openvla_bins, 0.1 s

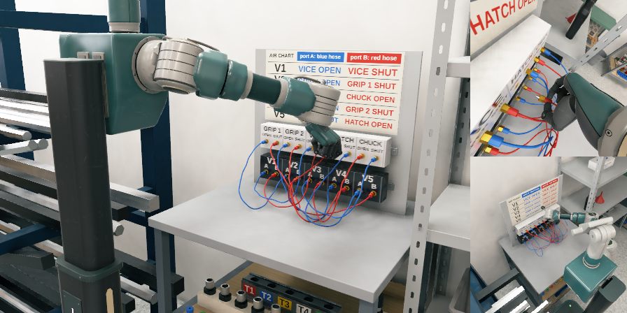R 295 9 1433, 2 87 49, 80 28 -54, 1, tips 18 34 106, 19 55 108, 6 45 63, -10 43 56, -22 41 51. Base. Camera 562, 0 -97 -26

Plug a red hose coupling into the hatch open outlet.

128 128 128 128 128 128 0 128 128 128 128 128 128 128 128 128 128 128 128 128 128 128 128 128 128
